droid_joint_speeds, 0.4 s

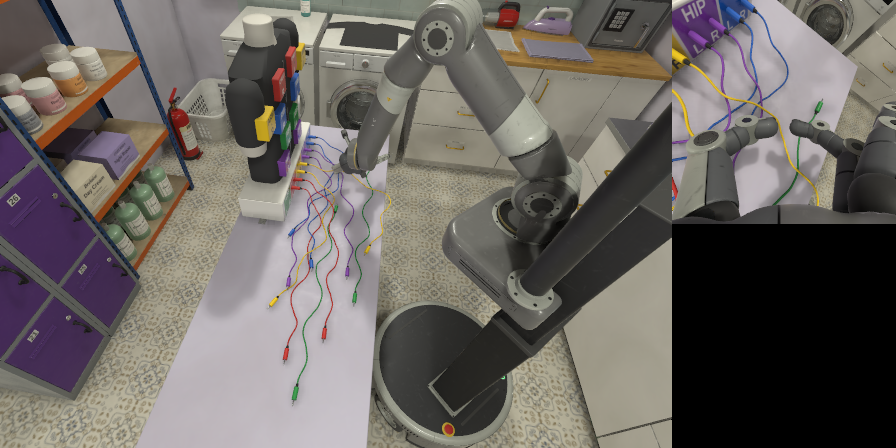R joints -24 44 -3 120 81 -42 57, 640 59 88, 60 -38 -70, -26 -93 28, 13, tips 0 -19 158, 30 123 158, 0 17 160, -30 124 157. Torso joints 860. Base. Camera -99 689 887, 51 -39 -76, -58 -82 3

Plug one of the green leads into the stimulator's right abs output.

[0.22, 0.12, -0.04, -0.26, 0.78, 0.10, -0.16, 0.91, 0.000, 0.000, 0.000, 0.000, 0.000, 0.000, 0.000, 0.000, 0.000, 0.000, 0.000, 0.000, 0.001, 0.000, 0.000, 0.000]
